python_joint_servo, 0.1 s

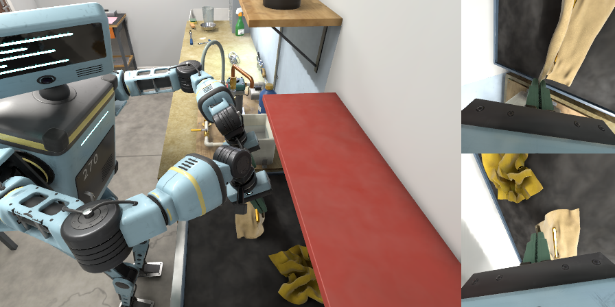R joints 119 26 -101 78 -95 69 -45, 640 -135 126, 41 7 -91, -90 -16 -42, 2. L joints 112 16 -95 80 73 -81 -15, 607 67 99, 41 6 -91, -90 -15 -42, 2. Torso joints 481. Base. Camera 590 -599 746, -6 74 -67, 100 9 0
right.servo_j([2.074, 0.450, -1.771, 1.369, -1.653, 1.202, -0.786])
right.gripper.move(0.002)
left.servo_j([1.959, 0.283, -1.656, 1.403, 1.270, -1.412, -0.254])
left.gripper.move(0.002)
torso.move(0.481)
base.move(0.000, 0.000, 0.000)

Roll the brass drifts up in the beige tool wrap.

right.servo_j([2.082, 0.455, -1.767, 1.377, -1.649, 1.211, -0.784])
right.gripper.move(0.000)
left.servo_j([1.967, 0.287, -1.649, 1.409, 1.276, -1.421, -0.254])
left.gripper.move(0.000)
